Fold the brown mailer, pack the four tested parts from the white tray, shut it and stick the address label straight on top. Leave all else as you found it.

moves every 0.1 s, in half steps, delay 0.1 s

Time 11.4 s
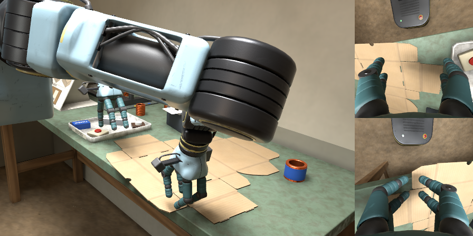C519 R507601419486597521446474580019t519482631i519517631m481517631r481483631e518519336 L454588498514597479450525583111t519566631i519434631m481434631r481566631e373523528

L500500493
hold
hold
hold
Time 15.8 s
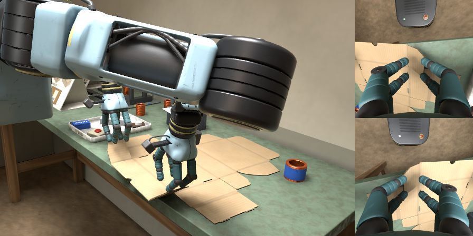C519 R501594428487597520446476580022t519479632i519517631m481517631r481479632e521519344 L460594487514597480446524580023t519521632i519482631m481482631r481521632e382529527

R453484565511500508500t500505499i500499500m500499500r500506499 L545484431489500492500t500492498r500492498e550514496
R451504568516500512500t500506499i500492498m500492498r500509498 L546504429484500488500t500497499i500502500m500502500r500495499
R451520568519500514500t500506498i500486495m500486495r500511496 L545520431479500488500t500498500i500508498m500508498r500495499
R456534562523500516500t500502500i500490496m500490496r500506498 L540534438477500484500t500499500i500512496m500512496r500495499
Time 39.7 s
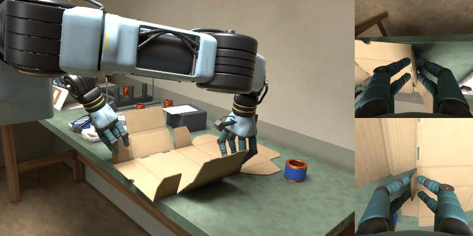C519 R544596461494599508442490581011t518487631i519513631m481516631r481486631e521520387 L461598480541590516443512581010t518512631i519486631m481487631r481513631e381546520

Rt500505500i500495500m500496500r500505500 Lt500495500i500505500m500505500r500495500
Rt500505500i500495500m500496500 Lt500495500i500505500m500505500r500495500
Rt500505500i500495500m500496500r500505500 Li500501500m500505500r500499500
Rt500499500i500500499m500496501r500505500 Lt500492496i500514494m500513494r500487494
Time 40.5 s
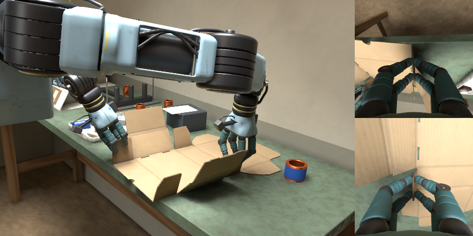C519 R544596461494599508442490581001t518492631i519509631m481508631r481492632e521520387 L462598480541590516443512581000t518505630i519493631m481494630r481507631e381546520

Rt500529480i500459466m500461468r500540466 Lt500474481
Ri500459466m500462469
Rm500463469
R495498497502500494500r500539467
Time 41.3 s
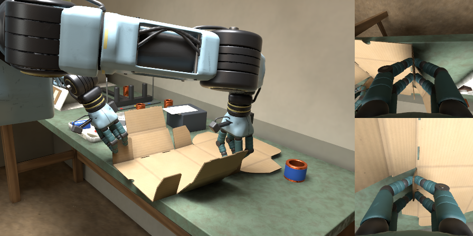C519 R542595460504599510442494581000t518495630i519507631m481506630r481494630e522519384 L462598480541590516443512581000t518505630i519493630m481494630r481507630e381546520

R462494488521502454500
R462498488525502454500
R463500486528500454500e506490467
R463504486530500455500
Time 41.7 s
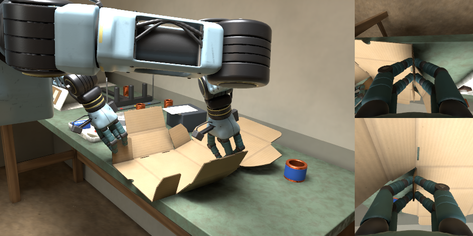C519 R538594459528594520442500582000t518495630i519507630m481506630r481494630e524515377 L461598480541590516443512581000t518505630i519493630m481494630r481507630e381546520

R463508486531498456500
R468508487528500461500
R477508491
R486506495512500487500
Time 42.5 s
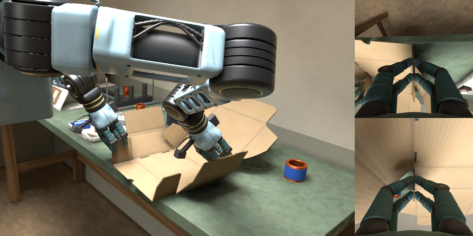C519 R533594457550579536442500582000t518495630i519507631m481507630r481495630e524517372 L461598480541590516443512581000t518505630i519493630m481494630r481507630e381546520

Rt500504497i500483489
Rt500484501i500507499
Rt500486499
Rt500487498i500507498 Lt500474483i500538468m500537468r500461467
Rt500481499i500508499
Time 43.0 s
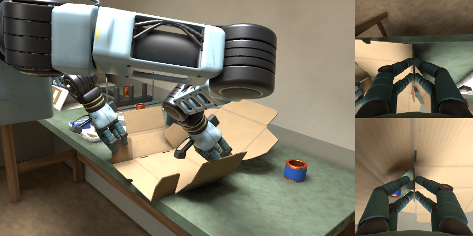C519 R533595457550579536442499582013t518482630i519511629m481507630r481495630e524517372 L461598480541590516443512581000t518506630i519493630m481494630r481507630e381546520

Rt500487502i500512501
Rt500493502i500514502
hold
hold
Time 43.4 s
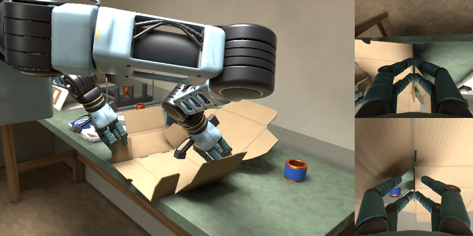C519 R533595457550579536442499582038t518469631i519524630m481507630r481495630e524517372 L461598480541590516443511581000t518506630i519493630m481494630r481506630e381546520

R488502489490500510500
R477502481481500523500
R469502475474500533500
R463504473471498541500
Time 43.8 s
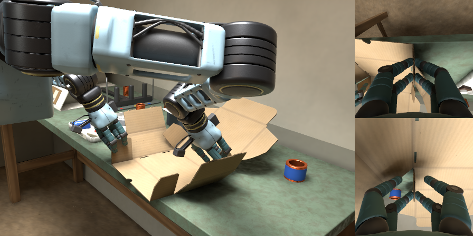C519 R531594456546583532442500582041t518470631i519528630m481507630r481495630e524516372 L461598480541590516443511581000t518506630i519494630m481494630r481506630e381546520

R463508473469498544500
R463512473469500544500
R464518474467500545500e498494523
R466522476467500545500
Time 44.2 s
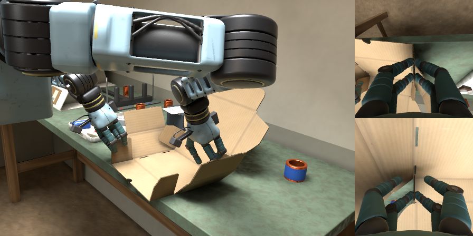C519 R526594452528594520442500582041t518470631i519528630m481507630r481495630e525514372 L461598480541590516443511581000t518506630i519494630m481494630r481506630e381546520

R469526475467500545500
R472528477469500544500 L503500500499498502500
R479524485477498535500 L510496503497500515500
L519490504495500528500
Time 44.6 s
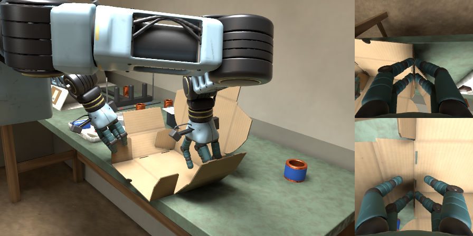C519 R521597448508600505442501582041t518470631i519528630m481507630r481495630e524514375 L461598480540590516443511581000t518506630i519494630m481494630r481506630e381546520

L528486505492502541500
R498506496495500506500 L533484506491502547500
L533486506485502548500i500537469m500538467r500462468
R497504498 L534488507481500548500
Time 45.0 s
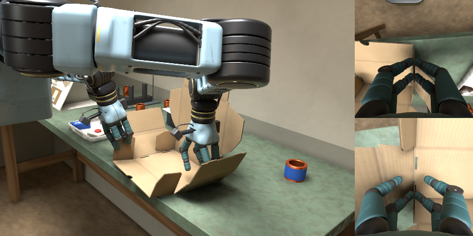C519 R520598448501600501442500582041t518470631i519528630m481507630r481495630e524515376 L464596481522597512442503582000t518506630i519494630m481494630r481506630e390547520

L536490508475500546500
L536492508471500543500
L536494511469498544500
L535498513469498544500
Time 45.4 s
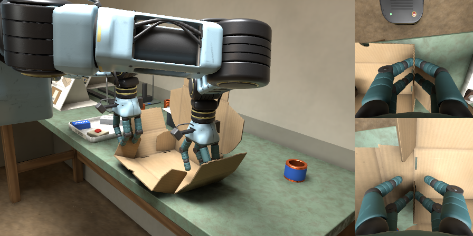C519 R520598448501600501442500582041t518470631i519528630m481507630r481495630e524515376 L469594482499600500443499582000t518506630i519494630m481494630r481505630e401547518

L534502514469498544500
L531504515471498541500i500536470m500539466r500464470e568484480
L523504509478498531500
hold
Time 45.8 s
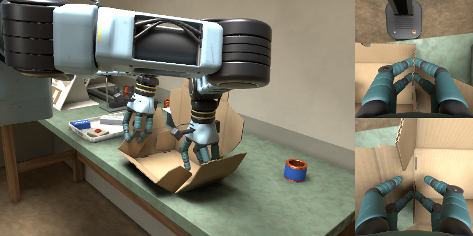C519 R520598448501600500442500582041t518470631i519528630m481507630r481495630e524515376 L473594484477596485443499582000t518506630i519494630m481493630r481505629e412546515

hold
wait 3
Lt500488493i500521487r500464471
Lt500515500i500492500
Lt500513498i500493499
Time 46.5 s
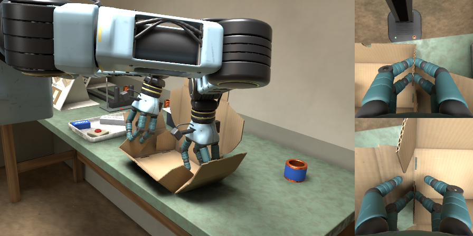C519 R520598448501600500442500582041t518470631i519528630m481507630r481495630e524515376 L474594485472594481444500583000t518507630i519494630m481493630r481505629e416544514

Lt500513498i500493499
Lt500508500i500490500
Lt500501502i500492501
Lt500498502i500495502
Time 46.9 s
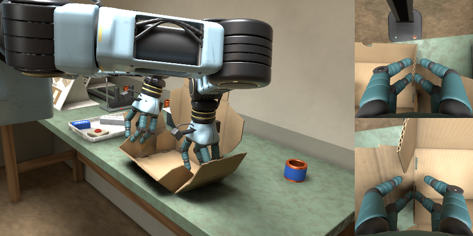C519 R520598448501600501442500582041t518470631i519528631m481507630r481495630e524515376 L474594484472594481443500582018t518521628i519487629m481493630r481505630e416544514

hold
hold
hold
hold
R495506497 L505510506505502494500
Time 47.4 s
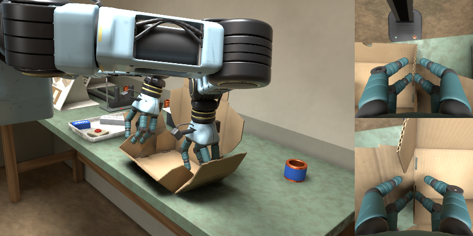C519 R520598448501600501442500582041t518470631i519528630m481507630r481495630e524515376 L474594484472594481443500582021t518519630i519482631m481493630r481505630e416544514

R494506495 L512518511509506487500
R492506494499502502500 L518526516512506479500
R490506493 L521532515514504478500
R490506493 L519536514516502474500
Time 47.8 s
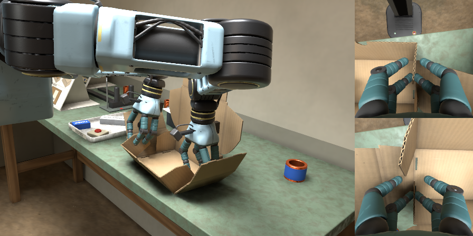C519 R519599447501600501443500582041t518470631i519528631m481507630r481495630e524515376 L476595486478596486445500583021t518519630i519482631m481493630r481505630e415544515

R490506493498502503500 L518540513519500474500
R490504493498502503500 L513542512519500474500
R490504493 L512542511515500479500
R492504494499502502500 L507532507510500485500
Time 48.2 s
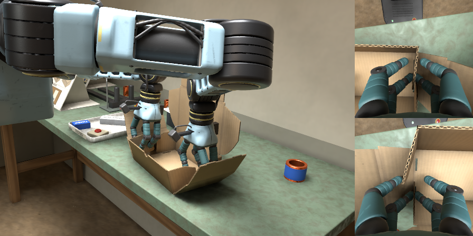C519 R518599446501600501444500583041t518470631i519528630m481507630r481495630e524515376 L480600488491599494445500583021t518519630i519482631m481493630r481505630e413545515

R494504495
L500514500
hold
hold
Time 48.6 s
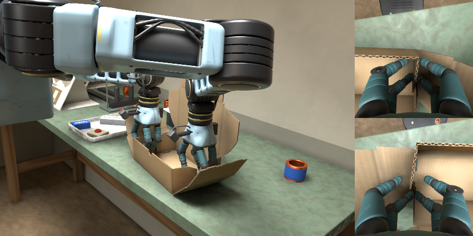C519 R518599446502600501444500583041t518470631i519528630m481507630r481495630e524515375 L481603489496600498445500583021t518519630i519482631m481493630r481505630e411546515

hold
Rt500507500i500492500
Rt500516501i500488499
Rt500518500i500483495
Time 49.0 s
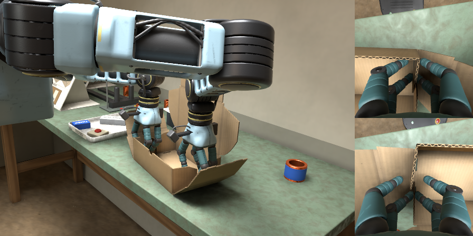C519 R518599446502600501444500583035t518474631i519525631m481507630r481495630e524515375 L481603489496600498445500583021t518519630i519482631m481493630r481505630e411546515

Rt500518498i500483494
Rt500514497i500484493
Ri500486494
Rt500508498i500486493
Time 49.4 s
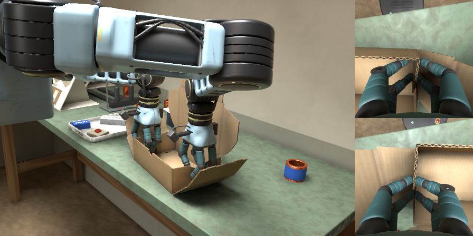C519 R518599446502600501444500583000t518493630i519508626m481507630r481495630e524515375 L481603489496600498445500583021t518519630i519482631m481493630r481505630e411546515

Rt501511496i500485491
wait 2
Lt500499500m500532477r500471480
L497504500m500512494r500489495
Lt500501500i500499500m500498500r500502500
L497498500t500504500i500496500m500496500r500504500
L496476499t500506500i500495500m500496500r500504500
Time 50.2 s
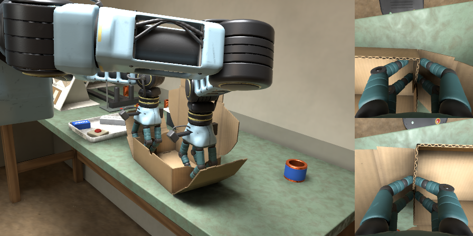C519 R518599446502600501444500583000t519493630i519507625m481507630r481495630e524515375 L481603489496600498445500583021t518519630i519481631m481492630r481508630e411546515

L497446500t500501500i500498500m500497500
L501418506501500498500t500498500i500499500
L508402513502502497500
L518390523503504495500
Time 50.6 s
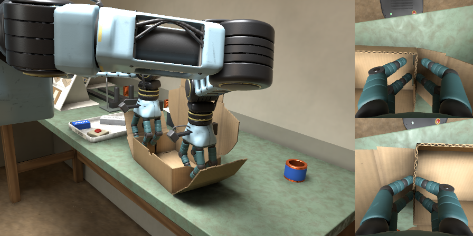C519 R518599446502600501444500583000t519493630i519507625m481507630r481495630e524515375 L481596489496600498445499583027t518521630i519478631m481488631r481511630e411544516

L522386535502506494500m500498500r500501500
L511396557502506494500t500501500m500491500r500509500
L493414579500504493500r500510501
L468444600497502493500t500502501m500492501r500509501
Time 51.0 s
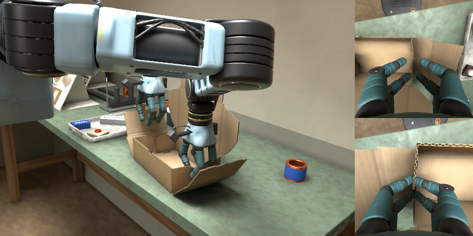C519 R518599446502600501444500583000t519493630i519507625m481507630r481495630e524515375 L484579495499600499447500585026t518520630i519478631m481484631r481515630e413538519

L447470615495500494500
L433488624492500494500m500498500
L426498627492500494500m500499500
L423502627492500494500
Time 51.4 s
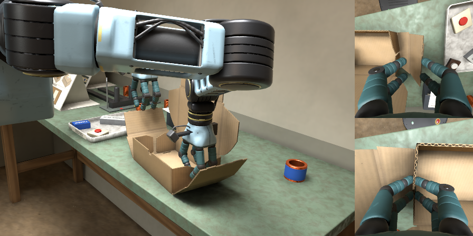C519 R518599446502600501444500583000t519493630i519507625m481507630r481495630e524515375 L477574512503600496448505585028t518522631i519478631m481479631r481521631e403534524

L428502621492500494500
L446500589
hold
L485498521
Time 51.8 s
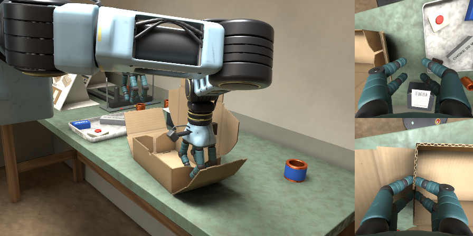C519 R518599446502600500444501583000t519493630i519507625m481507630r481495630e524515375 L467575529506599492448510585028t518522631i519478631m481478631r481521631e389531527

hold
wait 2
Lm500499500r500501500
Lt500506502i500494502m500493502r500507502
L500500497t500520504i500479504m500479504r500521504
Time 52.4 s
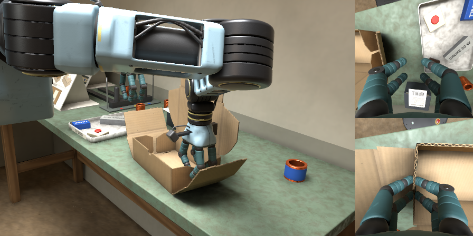C519 R518599446502600500444501583000t519493630i519507625m481507630r481495630e524515375 L466575531506599492448510585028t518522631i519478631m481478631r481521631e387530528

Lt500531502i500465502m500465502r500535502
Lt500536498i500463498m500463498r500537498
Lt500526496i500473496m500473496r500527496
hold
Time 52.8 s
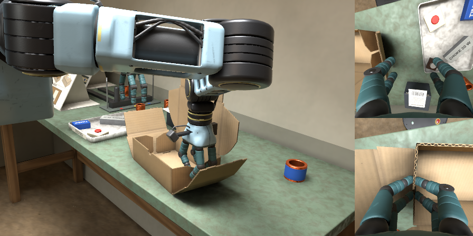C519 R518599446502600500444501583000t519493630i519507625m481507630r481495630e524515375 L466575531506599492448510585087t518552634i519449635m481449635r481551635e387530527

hold
hold
L500522497497500498500t501494500i500506500m500505500r500495500
L499546494494500495500t501488500i500512500m500512500r500488500
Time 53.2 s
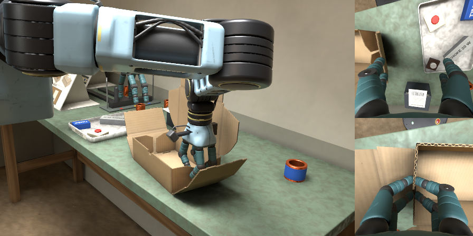C519 R518599446502600500444501583000t519493630i519507625m481507630r481495630e524515375 L466575531506599492448510585111t518566631i519435631m481435631r481565631e387530527

L501566491492500494500t500489500i500512500
L504570488490500493500t500489500i500511500m500511500r500489500
L508568481489500492500t500489500i500511500m500511500r500489500
L513564472484500491500t500489496i500511496m500511497r500489497
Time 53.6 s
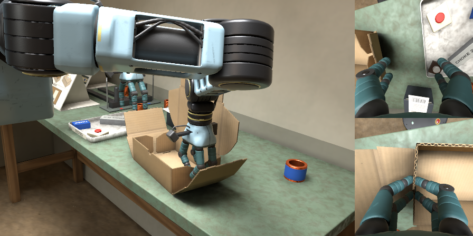C519 R518599446502600500444501583000t519493630i519507625m481507630r481495630e524515375 L466582530508599488448514584090t519553631i519447631m481447631r481553631e386532527

L518556464481500489500t500489490i500511491m500511492r500489492
L523548458478500486500t500484483i500514484m500513485r500487485
L528526451479500485500t500486484i500515483m500515483r500485483
L531504446479500485500t500498499i500503499m500503499r500497499
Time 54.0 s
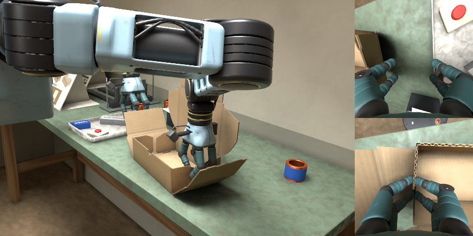C519 R518599446502600500444501583000t519493630i519507625m481507630r481495630e524515375 L469592525513597479449525583059t519537622i519461624m481461625r481539625e386536525

L535490441479500485500t500497499i500508497m500509496r500491496
L536484440478500486500t500491496i500514494m500515494r500486494
L537484438476500485500t500487492i500519489m500519489r500481489
L535488437476500485500i500513492m500513492r500487492
